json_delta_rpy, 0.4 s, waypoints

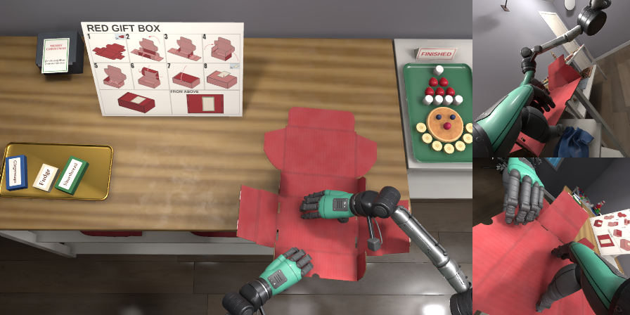R 508 -42 875, 4 3 -100, 14 99 4, 96, tips 12 -11 122, 21 105 125, 2 106 126, -12 107 122, -28 103 103. L 368 38 878, 29 -47 -83, -44 71 -55, 37, tips 19 -18 125, 21 -70 125, 4 -70 125, -13 -71 121, -27 -73 109. Base. Camera 268 220 2164, 31 -2 -95, -4 -100 0

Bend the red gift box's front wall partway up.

{"right": {"position": {"x": -3.2, "y": -1.8, "z": -14.7}, "rotation": {"roll": -2.6, "pitch": 1.6, "yaw": 0.4}, "grip": 0.90, "thumb": {"thumb_x": 0.0, "thumb_y": 2.8, "thumb_z": 0.9}, "index": {"index_x": 0.0, "index_y": 0.9, "index_z": 0.1}, "middle": {"middle_x": 4.5, "middle_y": -10.0, "middle_z": 2.4}, "ring": {"ring_x": -0.4, "ring_y": 0.5, "ring_z": -0.1}, "little": {"little_x": -0.3, "little_y": 1.2, "little_z": -1.1}}, "left": {"position": {"x": 21.6, "y": -4.7, "z": 35.6}, "rotation": {"roll": 11.8, "pitch": 7.2, "yaw": 2.3}, "grip": 0.22, "thumb": {"thumb_x": -7.6, "thumb_y": -9.9, "thumb_z": -1.1}, "index": {"index_x": 0.0, "index_y": -0.1, "index_z": 0.0}, "middle": {"middle_x": 0.0, "middle_y": -0.1, "middle_z": 0.0}, "ring": {"ring_x": 0.0, "ring_y": -0.8, "ring_z": 0.0}, "little": {"little_x": 0.1, "little_y": 0.1, "little_z": 0.0}}, "base": {"forward": -0.1, "left": 0.0, "turn_left": 0.0}}
